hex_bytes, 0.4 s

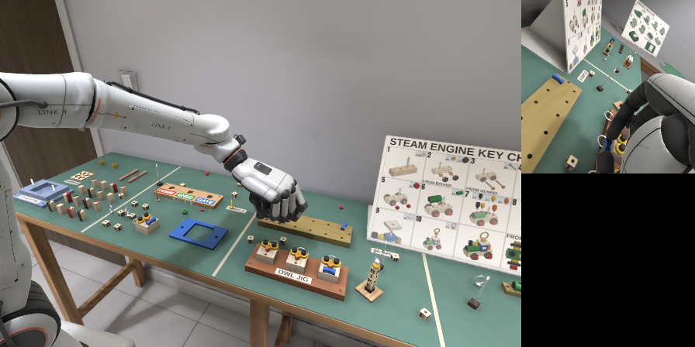R 62 442 588, 19 98 -5, 91 -20 -37, 9, tips 25 45 154, 25 87 157, 9 64 89, -14 61 80, -31 59 72. Camera 530, 1 45 89, 100 -2 0

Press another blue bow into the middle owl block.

AFA55C8866EC7AD7E8FFF800800800800800800800800800800800800800800800
